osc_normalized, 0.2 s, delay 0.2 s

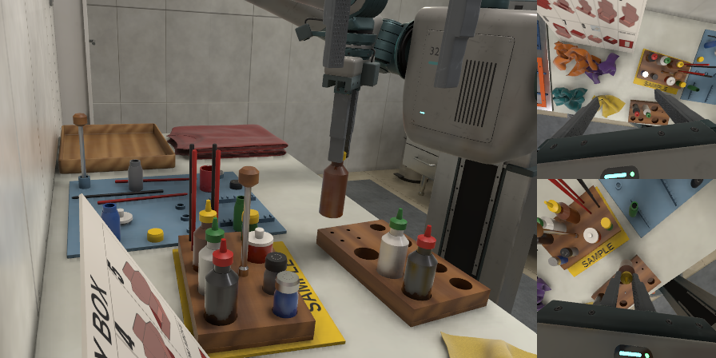R 442 -22 207, 0 -1 -100, -91 -42 1, 26. L 651 204 388, 0 0 -100, 0 -100 0, 128. Base. Camera 1044 499 429, -61 -72 -34, -77 63 7

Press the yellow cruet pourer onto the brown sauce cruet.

[-0.021, 0.059, -0.088, 0.000, 0.000, 0.000, 1.00, 0.000, 0.002, 0.000, 0.000, 0.000, 0.000, -1.00, 0.000, 0.000, 0.000]
